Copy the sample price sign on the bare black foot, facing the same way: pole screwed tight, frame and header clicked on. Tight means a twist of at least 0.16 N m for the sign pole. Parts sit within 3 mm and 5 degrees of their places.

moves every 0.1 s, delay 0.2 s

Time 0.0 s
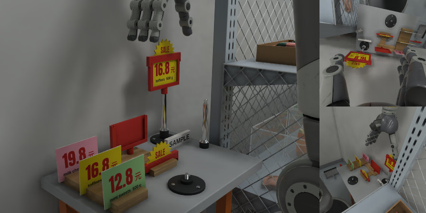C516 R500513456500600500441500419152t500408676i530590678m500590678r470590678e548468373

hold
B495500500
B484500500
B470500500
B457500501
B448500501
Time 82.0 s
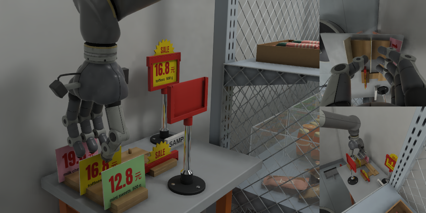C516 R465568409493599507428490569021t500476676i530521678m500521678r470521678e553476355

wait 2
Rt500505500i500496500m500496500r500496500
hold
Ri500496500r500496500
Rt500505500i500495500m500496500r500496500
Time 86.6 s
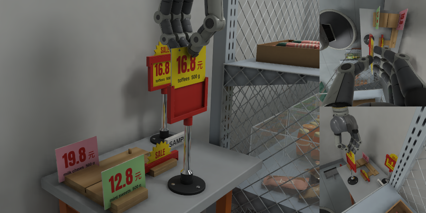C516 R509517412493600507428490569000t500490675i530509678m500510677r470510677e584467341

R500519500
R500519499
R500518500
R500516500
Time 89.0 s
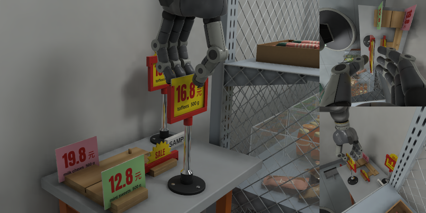C516 R509529412493600507428490569022t500476676i530521678m500522678r470521678e586467340

R492487512
R483495523500500500500
R476503532
R475516534
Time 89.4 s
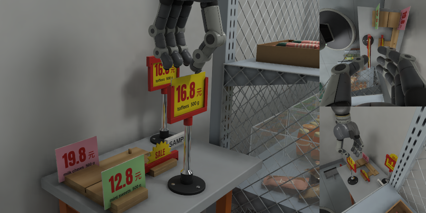C516 R507522416493600507428490569022t500476676i530521678m500522678r470522678e580467344

R478527530
R483536523
R488544515
R495548507
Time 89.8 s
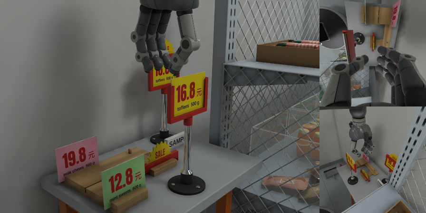C516 R497531430493600506428491569022t500476676i530521678m500522678r470522678e567471354

R499548502502499502500
R501547499
R502543497
R502533497
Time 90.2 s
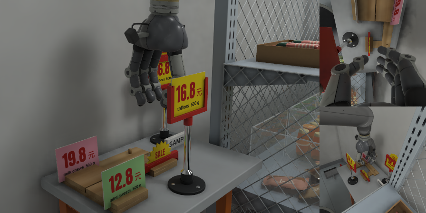C516 R495552433493599507427490568022t500476676i530521678m500522678r470522678e566472356

R502521498
R501509499
hold
R500500499
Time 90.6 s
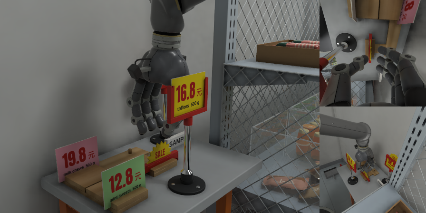C516 R495565432492599508427489568022t500476676i530521678m500522678r470522678e565472356

hold
hold
hold
R500509500
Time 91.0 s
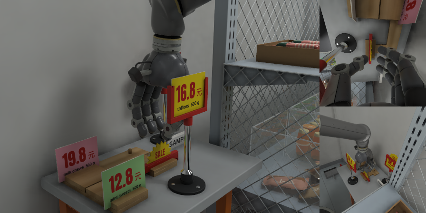C516 R495565432492599508427489568022t500476676i530521678m500522678r470522678e565472356

R500519500
R500525500
R501524500500500500500
R501519500
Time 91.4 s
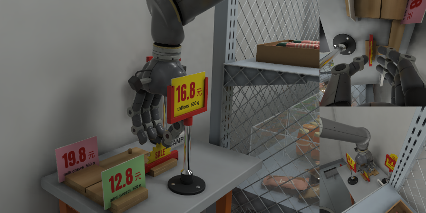C516 R495572432492599508427489568022t500476676i530521678m500522678r470522678e564472357

R500513500
hold
R500502500
R500500500
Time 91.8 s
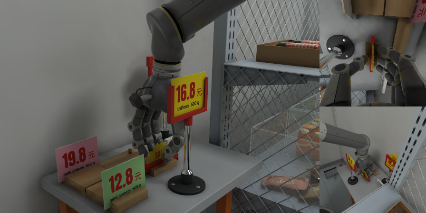C516 R495578432492599508427489568022t500476676i530521678m500522678r470522678e562473359

hold
Rt500505500i500496500m500497500r500496500
Ri500495500m500496500
Rt500505500i500495500r500496500
Rt500505500i500495500m500496500r500495500
Rt500505500i500495500m500496500
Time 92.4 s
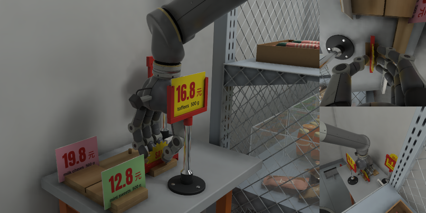C516 R495578432492599508427489568016t500480676i530518678m500519678r470519678e562473359

Rt500505500i500495500r500495500
Rt500505500i500495500m500496500r500495500
Rt500505500i500495500m500496500r500495500
Rt500505500i500495500m500496500r500495500
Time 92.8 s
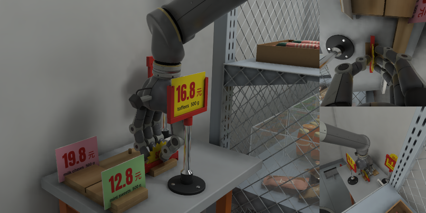C516 R495578432492599508427489568006t500485676i530512678m500515678r470513678e562473359

Rt500501500i500499500m500496501r500495500
Rm500496501r500500499
Rt500500499m500495500r500501499
Rt500507498i500495499m500499499r500497499
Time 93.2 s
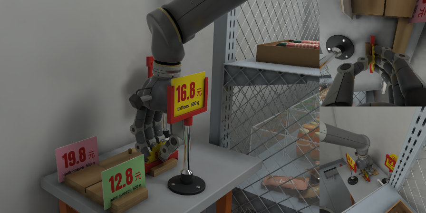C516 R495578432492599508427489568001t500487677i530510679m500511678r470510679e562473359

Rt500515494i500491497m500495497r500492498
Rt500523489i500488495m500492495r500488496
Rt500523488i500488494m500489495r500487495
R500498500i500487494
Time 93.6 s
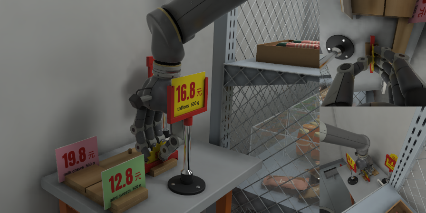C516 R495578432492599508427489568000t500488676i530509679m500510678r470510678e562473359

R500491500
R499483501
R499475501
R499468501
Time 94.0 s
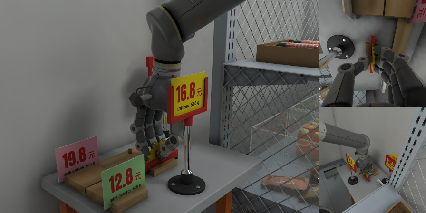C516 R495574432492599508427489568000t500489676i530509678m500509678r470510678e563473358

R499458501
R500452500
R501450498
R503449496
